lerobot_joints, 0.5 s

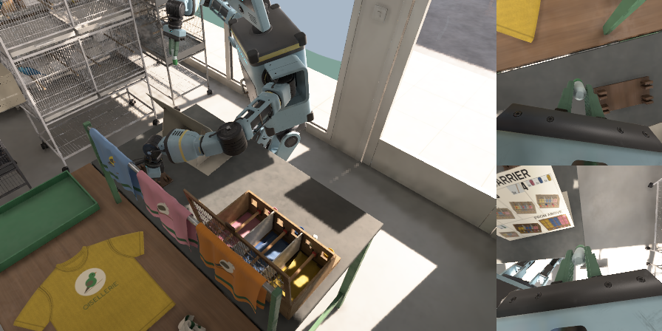R joints 138 68 -107 123 105 -82 20, 396 -283 364, 22 16 -96, 58 -82 0, 21. L joints 92 41 -93 69 78 -65 34, 619 331 117, 26 0 -97, 4 -100 1, 21. Torso joints 496. Base. Camera 515 1390 1242, -20 -67 -72, -96 29 0
{"right_j1.pos": 138.4, "right_j2.pos": 67.5, "right_j3.pos": -107.2, "right_j4.pos": 123.2, "right_j5.pos": 104.9, "right_j6.pos": -81.5, "right_j7.pos": 19.7, "right_grip.pos": 19, "left_j1.pos": 91.9, "left_j2.pos": 40.9, "left_j3.pos": -93.2, "left_j4.pos": 68.9, "left_j5.pos": 77.9, "left_j6.pos": -64.7, "left_j7.pos": 33.6, "left_grip.pos": 19, "t1.pos": 496.4, "forward.pos": 0.0, "left.pos": 0.0, "turn_left.pos": 0.0}

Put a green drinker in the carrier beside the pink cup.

{"right_j1.pos": 138.5, "right_j2.pos": 67.5, "right_j3.pos": -107.2, "right_j4.pos": 123.3, "right_j5.pos": 104.9, "right_j6.pos": -81.6, "right_j7.pos": 19.7, "right_grip.pos": 15, "left_j1.pos": 96.5, "left_j2.pos": 59.2, "left_j3.pos": -93.8, "left_j4.pos": 93.2, "left_j5.pos": 76.9, "left_j6.pos": -69.5, "left_j7.pos": 41.9, "left_grip.pos": 15, "t1.pos": 496.2, "forward.pos": 0.0, "left.pos": -0.2, "turn_left.pos": 0.0}
